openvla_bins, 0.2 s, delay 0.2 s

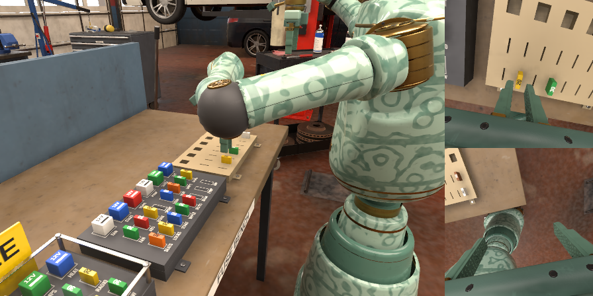R 240 -348 1015, 1 90 43, 36 -41 84, 110. L 11 -5 819, 1 90 43, 36 -40 84, 20. Base. Camera 427, -1 -90 -43

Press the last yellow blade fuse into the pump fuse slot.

128 128 128 128 128 128 255 128 129 128 128 128 128 46 128 128 128
